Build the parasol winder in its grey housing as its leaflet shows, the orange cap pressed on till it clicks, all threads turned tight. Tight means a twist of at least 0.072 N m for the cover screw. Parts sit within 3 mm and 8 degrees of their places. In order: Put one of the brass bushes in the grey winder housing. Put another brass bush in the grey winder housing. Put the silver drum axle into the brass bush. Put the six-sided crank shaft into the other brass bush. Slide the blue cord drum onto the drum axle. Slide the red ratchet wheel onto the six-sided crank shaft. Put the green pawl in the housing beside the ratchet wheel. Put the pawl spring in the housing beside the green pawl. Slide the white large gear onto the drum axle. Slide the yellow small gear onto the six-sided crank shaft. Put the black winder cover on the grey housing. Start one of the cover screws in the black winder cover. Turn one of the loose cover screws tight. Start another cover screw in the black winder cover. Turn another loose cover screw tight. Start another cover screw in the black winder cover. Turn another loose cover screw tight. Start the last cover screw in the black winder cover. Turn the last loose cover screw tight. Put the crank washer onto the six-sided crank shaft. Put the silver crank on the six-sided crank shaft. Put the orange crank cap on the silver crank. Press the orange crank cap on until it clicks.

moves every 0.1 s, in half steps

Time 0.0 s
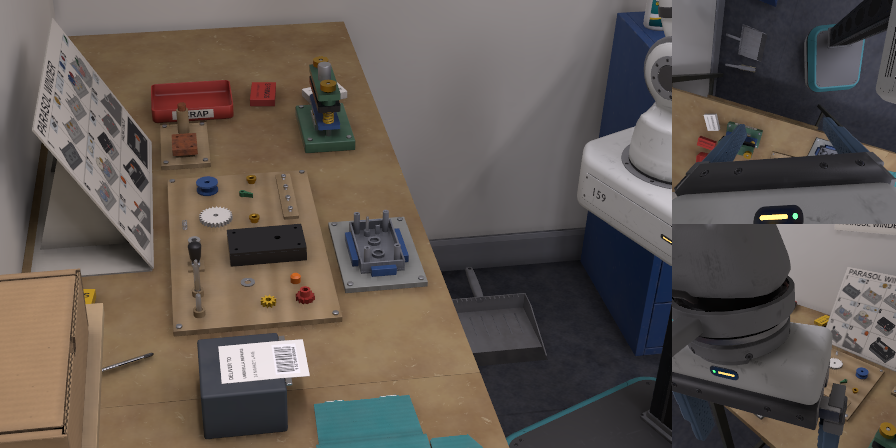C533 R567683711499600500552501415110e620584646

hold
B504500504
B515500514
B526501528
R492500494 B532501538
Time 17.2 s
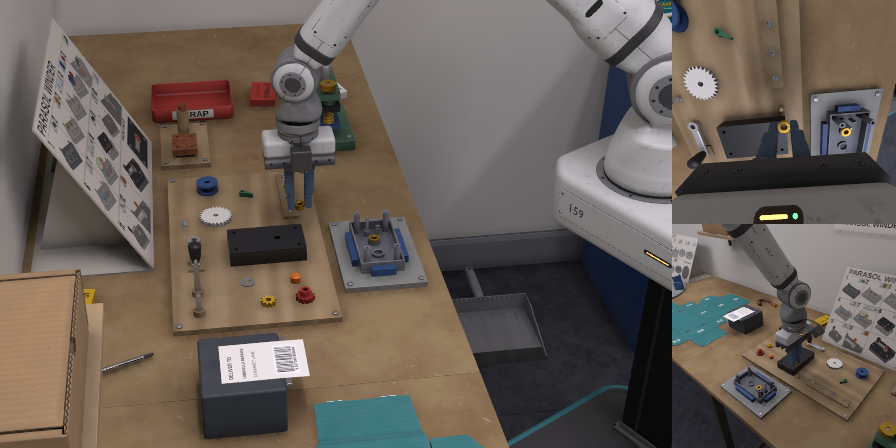C533 R492748634500600500599500515017e549616626

R597498451
R596502453
R588510456
R579520461
R557528472
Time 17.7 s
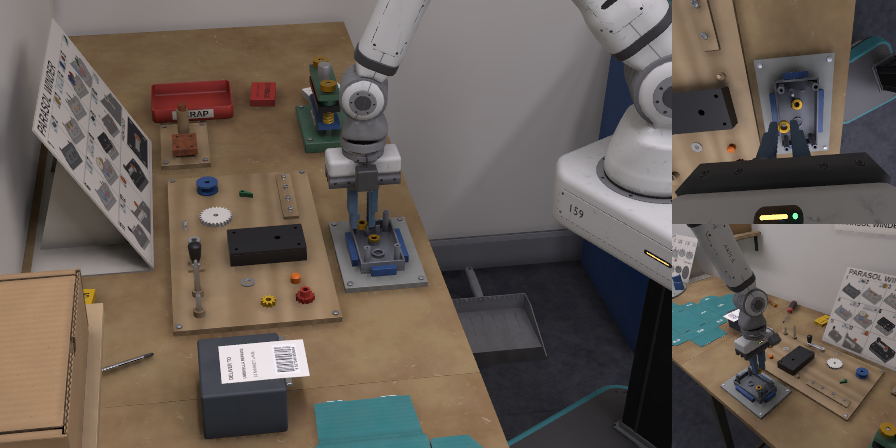C533 R517750622500600500599500515017e557607620

R534532482
R516530492
R506524498
R500516500
R498508501
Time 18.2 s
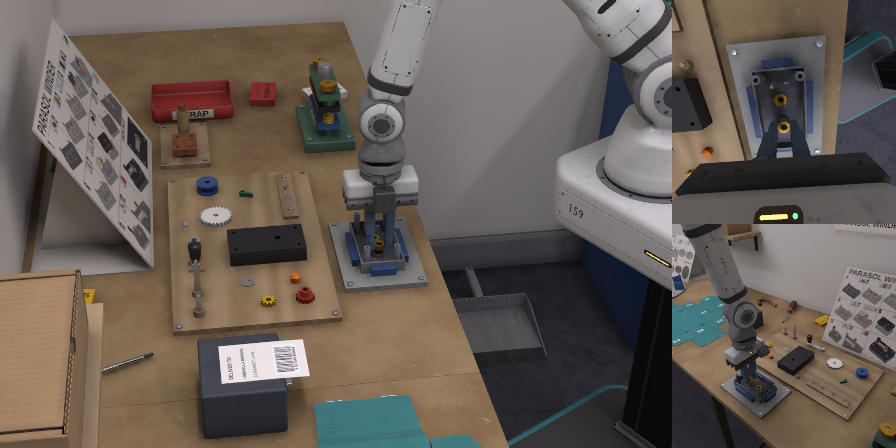C533 R521757619500600500599500515017e553611618

hold
hold
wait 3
R500502500
hold
R502504499
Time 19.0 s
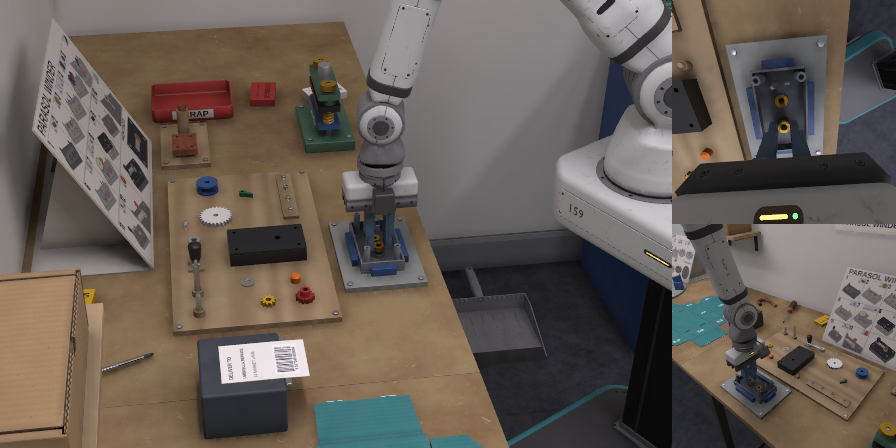C533 R521757619500600500599500515017e552611618

R502506499
R500508500
R500508500
R500506500
R500504500
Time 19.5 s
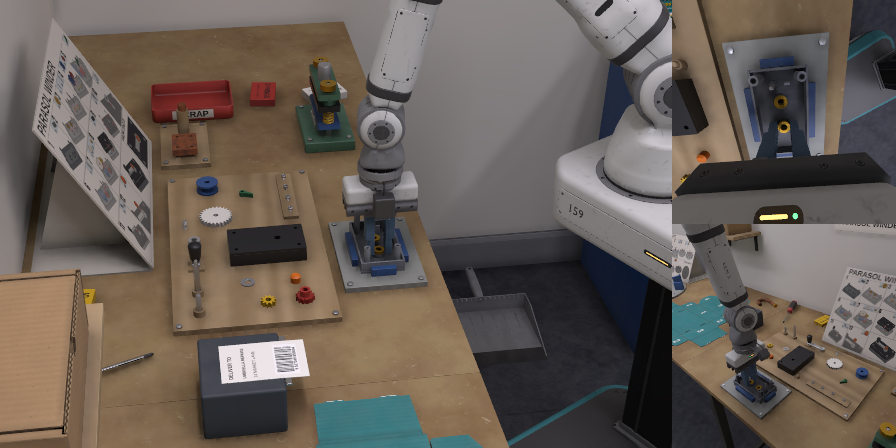C533 R522759619500600500599500515017e551613618

hold
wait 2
R500500500500500500510
R500500500500500500506
hold
hold
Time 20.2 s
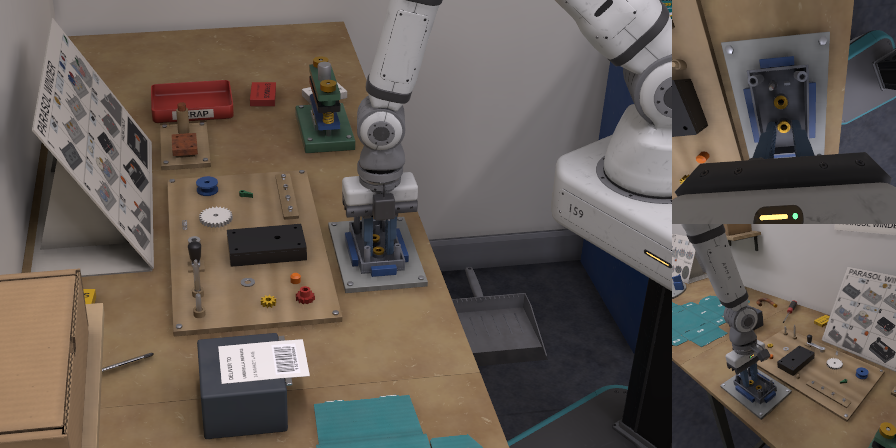C533 R522760619500600500599500515023e551613618

R500490500
R500474500
R491452495
R475434485
R450434471
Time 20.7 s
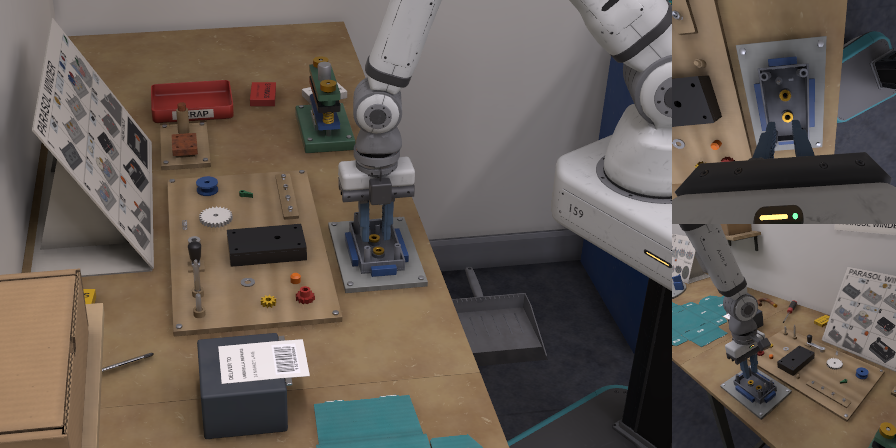C533 R519750618500600500599500515023e557607617

R427448459
R411464451
R407478447
R406486445
R406490445
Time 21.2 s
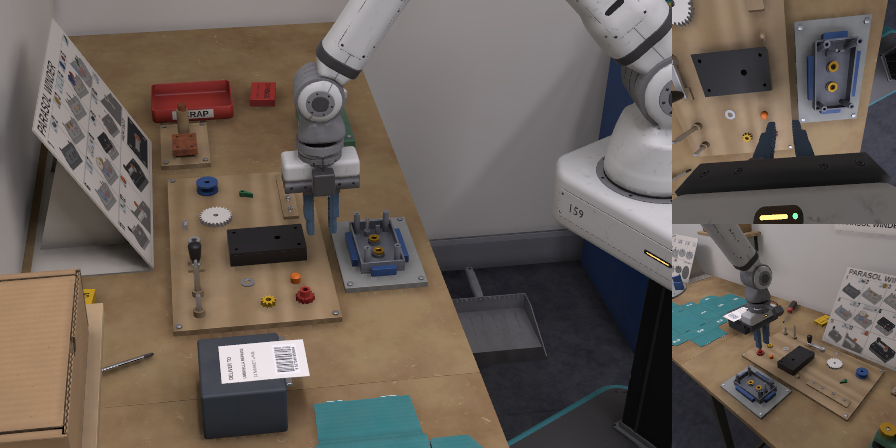C533 R496741605501600500599499515023e554610610

R404492446
R404496446
R404500446
R406504445
R410508447
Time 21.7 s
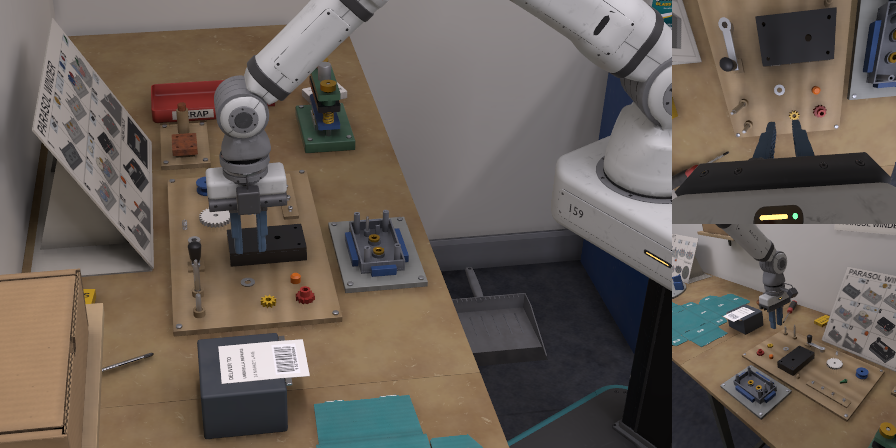C533 R471740590501600500599499515023e543625602

R417514452
R430522462
R450528474
R472528484
R488524492
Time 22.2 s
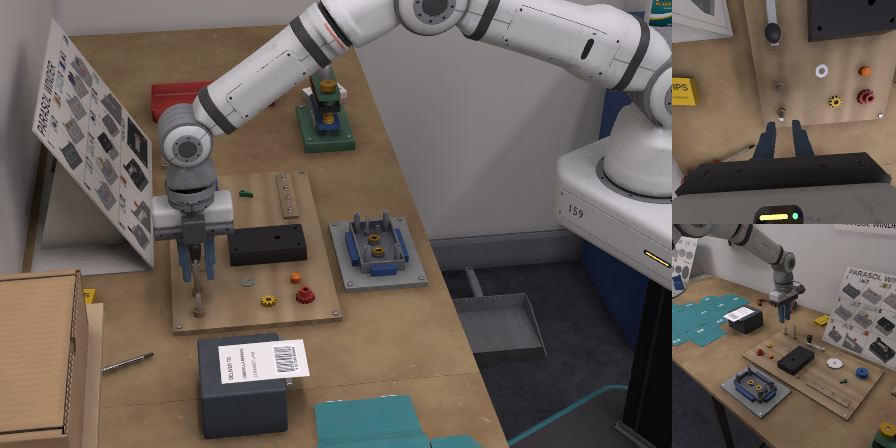C533 R455746580501600500599499515023e534642597

R496516498
R500510500
R500504500
R500502500
hold
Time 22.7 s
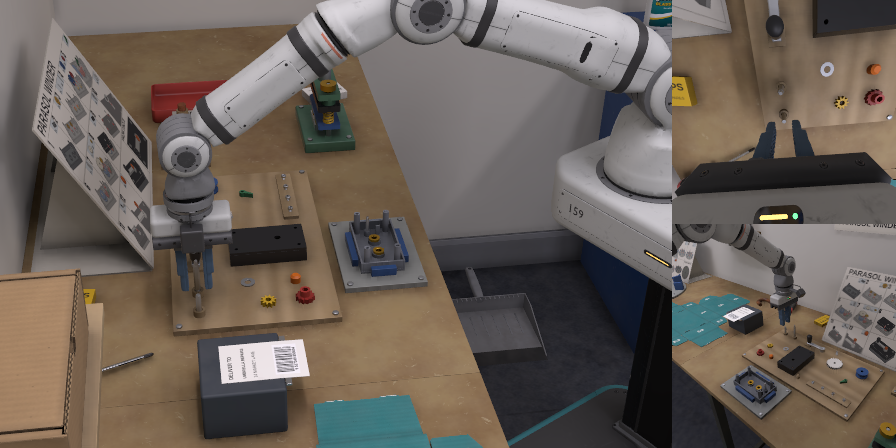C533 R454749580500600500599500515023e533644597

hold
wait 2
R500512500
R503524500
R503530500
R500528500
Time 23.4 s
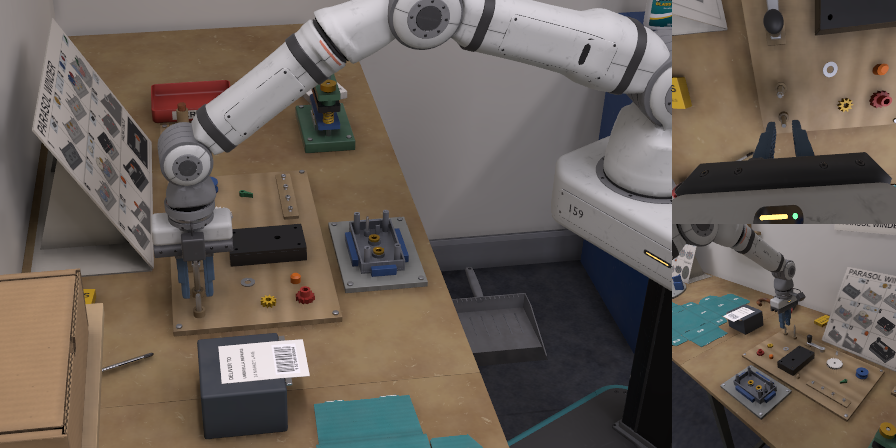C533 R454753580500600500599500515023e532647597

R500522500
R500514500
R500508500
R500506500
hold
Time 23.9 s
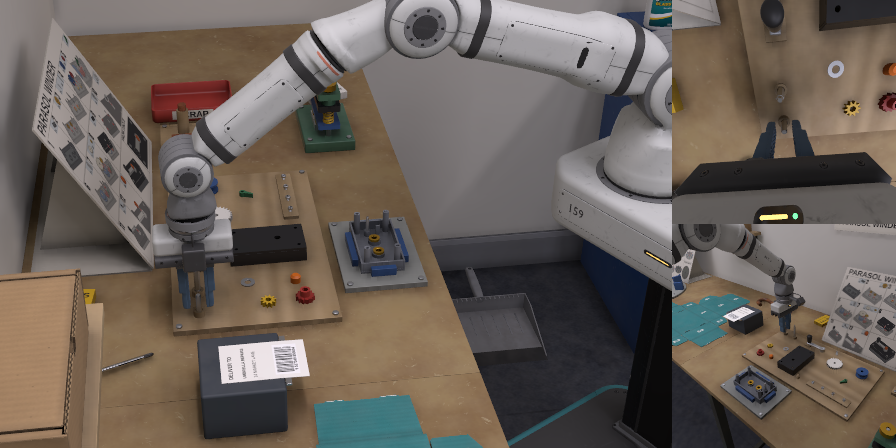C533 R454757580500600500599500515023e531649597

hold
R500498500500500500496
hold
R500500500500500500496
R501500502500500500496
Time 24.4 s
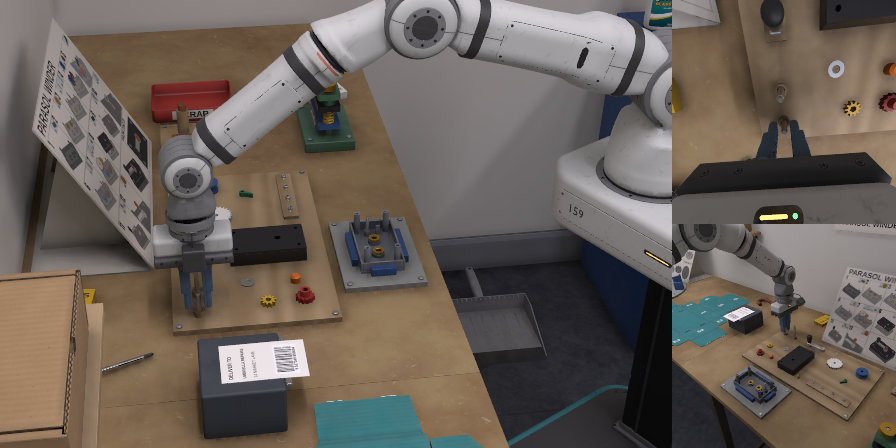C533 R454757580500600500599500515017e531649597

R501500502500500500496
R500498500500500500496
R500498500500500500496
R500500500500500500497
hold
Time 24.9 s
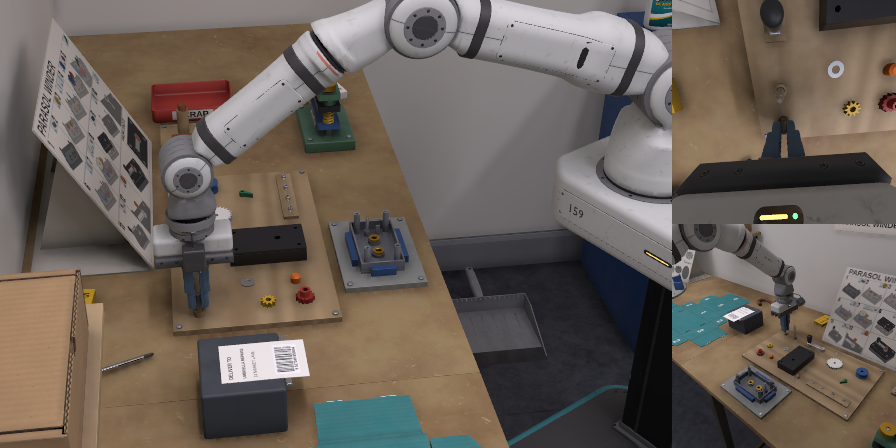C533 R454757580500600500599500515007e531649597

R500500500500500500497
hold
hold
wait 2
R500482500
R504464502
